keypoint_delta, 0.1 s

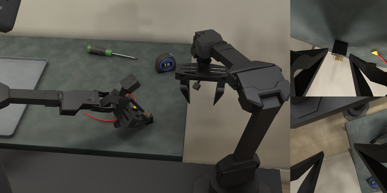R 135 878 1011, 1 100 -3, -99 1 16, 66. L -32 1022 1110, 71 61 34, -43 0 90, 46. Camera 1054, -2 65 76, 100 3 0

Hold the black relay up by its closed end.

R500500500 L509509501501500501502500492
